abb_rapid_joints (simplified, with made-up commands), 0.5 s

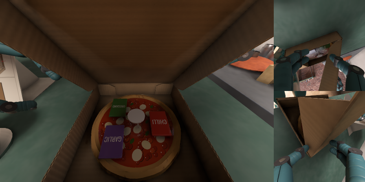R joints 98 81 -90 127 112 -42 -15, 379 -114 176, 3 56 -83, 32 78 54, 55, tips 0 -37 145, 12 35 147, -12 36 147. L joints 88 95 -99 130 -57 29 5, 348 188 122, 10 -66 -75, 92 -22 31, 54, tips 0 36 145, 12 -35 146, -12 -36 147. Torso joints 471. Base. Head -1 38. Camera 194 -1 233, 79 -1 -62, -1 -100 0
T_ROB_R: MoveAbsJ [97.8,81.0,-89.9,126.7,112.3,-42.2,-15.5], v10, fine, tool0;
T_ROB_R: g_MoveTo 54.7;
T_ROB_R: Set_thumb [0.0,-36.6,145.1];
T_ROB_R: Set_index [11.5,34.7,146.8];
T_ROB_R: Set_middle [-11.5,35.7,146.9];
T_ROB_L: MoveAbsJ [87.9,95.1,-99.3,130.2,-56.9,28.6,4.5], v10, fine, tool0;
T_ROB_L: g_MoveTo 53.9;
T_ROB_L: Set_thumb [0.0,35.8,145.2];
T_ROB_L: Set_index [11.5,-34.7,146.5];
T_ROB_L: Set_middle [-11.5,-35.6,146.7];
Set_torso [470.5];
Set_base [0.0,0.0,0.0];
Set_head [-0.8,38.2];

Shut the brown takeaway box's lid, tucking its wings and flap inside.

T_ROB_R: MoveAbsJ [97.7,81.0,-89.9,126.7,112.3,-42.2,-15.5], v10, fine, tool0;
T_ROB_R: g_MoveTo 54.8;
T_ROB_R: Set_thumb [0.0,-36.8,145.2];
T_ROB_R: Set_index [11.5,34.2,145.9];
T_ROB_R: Set_middle [-11.5,35.1,147.2];
T_ROB_L: MoveAbsJ [89.5,92.5,-93.9,127.1,-56.6,36.0,-10.1], v60, fine, tool0;
T_ROB_L: g_MoveTo 54.0;
T_ROB_L: Set_thumb [0.0,36.1,145.2];
T_ROB_L: Set_index [11.5,-35.0,146.5];
T_ROB_L: Set_middle [-11.5,-35.9,146.5];
Set_base [-0.2,0.1,0.0];
